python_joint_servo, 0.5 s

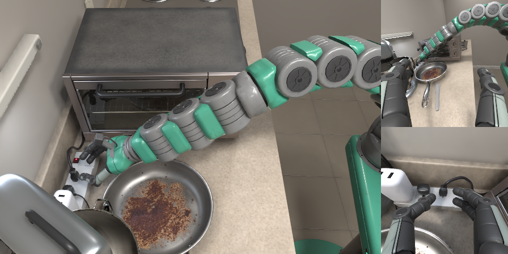R joints -43 15 16 17 96 -8 -26, 889 78 999, 83 9 -56, 18 -98 12, 32, tips 0 -26 145, 12 24 146, -12 24 147. L joints 51 6 27 26 22 33 -40, 401 383 1163, 46 -88 -7, -87 -44 -22, 126, tips 0 75 145, 12 -74 147, -12 -74 147. Camera 565 481 1684, 10 -64 -76, -99 -17 1
right.servo_j([-0.750, 0.266, 0.271, 0.289, 1.682, -0.132, -0.455])
right.gripper.move(0.032)
right.move_thumb(0.000, -0.026, 0.145)
right.move_index(0.012, 0.024, 0.146)
right.move_middle(-0.012, 0.024, 0.147)
left.servo_j([0.885, 0.110, 0.475, 0.449, 0.391, 0.572, -0.694])
left.gripper.move(0.126)
left.move_thumb(0.000, 0.075, 0.145)
left.move_index(0.012, -0.074, 0.147)
left.move_middle(-0.012, -0.074, 0.147)

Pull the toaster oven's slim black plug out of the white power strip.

right.servo_j([-0.709, 0.312, 0.239, 0.251, 1.916, -0.112, -0.633])
right.gripper.move(0.033)
right.move_thumb(0.000, -0.026, 0.146)
right.move_index(0.012, 0.024, 0.147)
